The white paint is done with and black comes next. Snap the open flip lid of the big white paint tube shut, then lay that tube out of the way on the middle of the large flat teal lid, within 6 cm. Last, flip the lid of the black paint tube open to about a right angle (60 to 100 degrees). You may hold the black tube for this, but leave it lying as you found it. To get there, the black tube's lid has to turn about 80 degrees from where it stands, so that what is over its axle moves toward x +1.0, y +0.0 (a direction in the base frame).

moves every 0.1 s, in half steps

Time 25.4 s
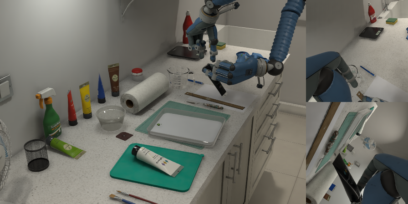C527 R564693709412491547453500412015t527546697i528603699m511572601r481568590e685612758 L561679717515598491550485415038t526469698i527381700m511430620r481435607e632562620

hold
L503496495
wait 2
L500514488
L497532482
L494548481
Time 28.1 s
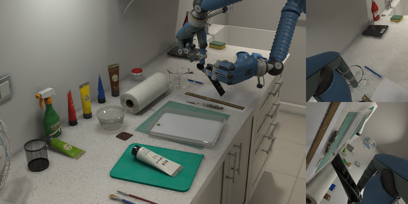C527 R564693709412491547453500412016t528546697i528603699m511572601r481568590e685612758 L550685723516598491550484415036t526467698i527381700m511430620r481435607e623577624

L513462481
L521434470t500501500
L522416467
L516428475
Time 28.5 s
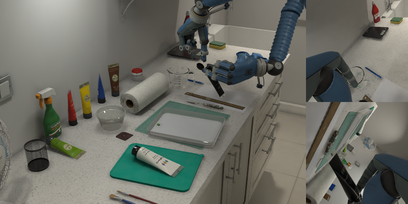C527 R564693709412491547453500412016t528546697i528603699m511572601r481568590e686612758 L551678720515599492551486415038t526469698i527381700m511430620r481435607e626569622

L509454484
hold
hold
hold
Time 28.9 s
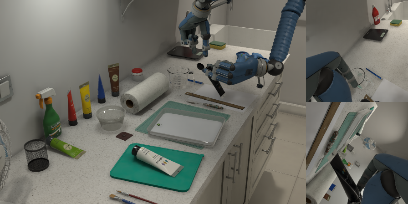C527 R564693709412491547453500412016t528546697i528603699m511572601r481568590e686612758 L552673719515599492551485415038t526469698i527381700m511430620r481435607e628566621

hold
hold
hold
hold
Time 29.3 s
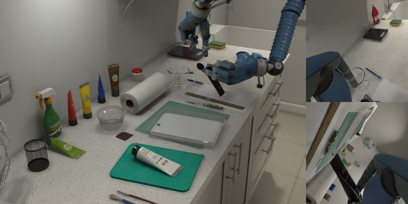C527 R564693709412491547453500412016t528546697i528603699m511572601r481568590e686612758 L552673719515598491550485415038t526469698i527381700m511430620r481435607e628566621

L501494496
hold
hold
hold
L503496493
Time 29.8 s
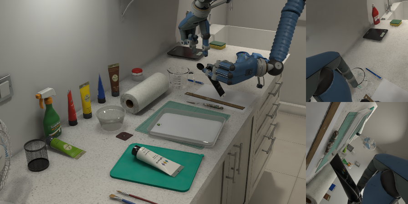C527 R564693709412491547453500412016t528546697i528603699m511572601r481568590e686612758 L552672719515598491550485415038t526469698i527381700m511430620r481435607e628566621

hold
hold
L495488474e478510492
R505496503500500498500 L487478452e475492478
R525496536493500487500 L476466419e474472460
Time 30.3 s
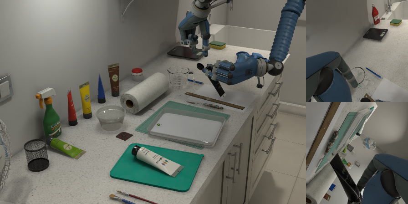C527 R564693709412491547453500412016t528546697i528603699m511572601r481568590e686612758 L552672717515599491550485415038t526469698i527381700m511430620r481435607e627565619

R547498575487500476500 L468458396e482464457
R561502606481500465500t502531490 L465458382
R561510617478500459500 L467462378
R540524602475500454500 L469472380
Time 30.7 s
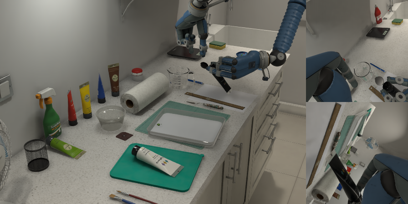C527 R571695722412507547453500412015t527546697i528603699m511572601r481568590e699603765 L547666702514599493551486415038t526469698i527381700m511430620r481435607e627555610

R515538581475502452500e556450516 L469482380e467474443
R491554559475502452500 L471492381e465478444
R474568546477502455500 L472496383e465482444
R466582535478502459500 L476500384e476486458
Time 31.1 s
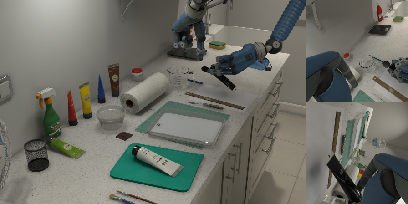C527 R572704733417534544453500411015t526546697i528603699m511572601r481568590e706596767 L542665684514599493551486415038t526469698i527381700m511430620r481435607e624548600

R463590529481502465500 L479500390e481490467
R466588523485502472500 L484498405e483496475
R471578518488502480500 L488498425e480502481
R478566512493500485500 L493496451e480510492
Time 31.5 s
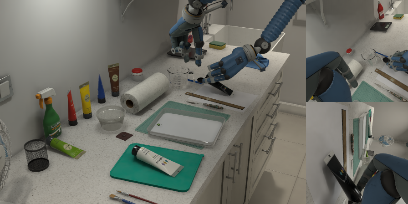C527 R566719737424551541453500412015t526546697i528603699m511572601r481568590e701601766 L539665670515599493551486415038t526469698i527381700m511430620r481435607e623543592

R483552507494500491500
R489540504
R492532500
hold
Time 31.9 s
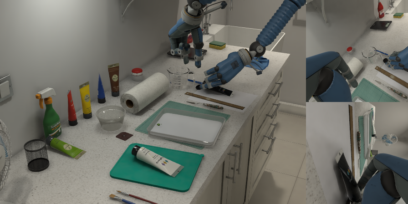C527 R564727739426555539453500412015t526546697i528603699m511572601r481568590e699608766 L538665667515599492551485415038t526469698i527381700m511430620r481435607e623543591

R499510496 L501498496
hold
hold
hold
